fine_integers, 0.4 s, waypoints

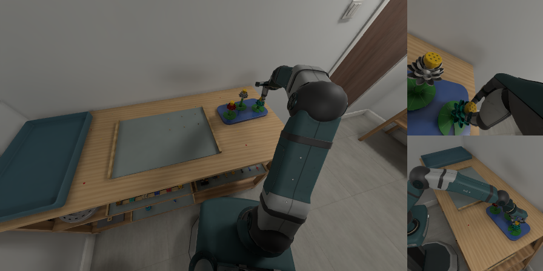R 720 -101 102, 0 0 -100, 99 -17 0, 8, tips 12 31 124, 15 63 125, 6 45 70. Camera 14 180 616, 60 6 -80, 10 -99 0
71971,-10123,10224,23994,20217,-3,810,1215,3100,12422,1528,6345,12527,638,4475,6960

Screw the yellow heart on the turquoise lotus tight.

71951,-10145,10234,24016,20215,-4,1494,880,2724,12431,2188,6736,12528,637,4472,6883
